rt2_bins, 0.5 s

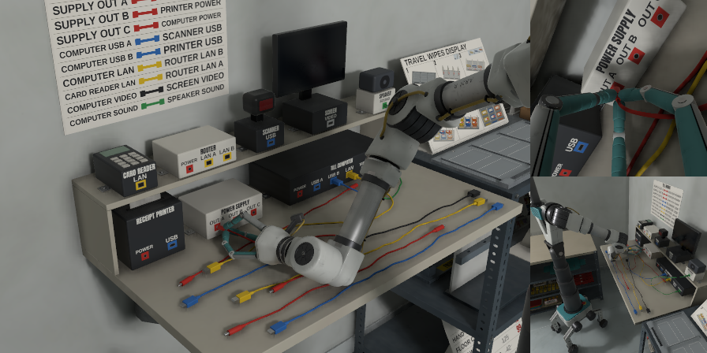R 676 -296 882, 87 -45 -20, -18 10 -98, 1, tips 0 -9 201, 7 2 199, -4 3 198. Base. Camera 107 860 1621, 35 -84 -42, -93 -38 -1

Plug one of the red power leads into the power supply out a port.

0 128 128 128 128 128 128 255 128 127 126 129 133 130 121 130 132 128 128 128
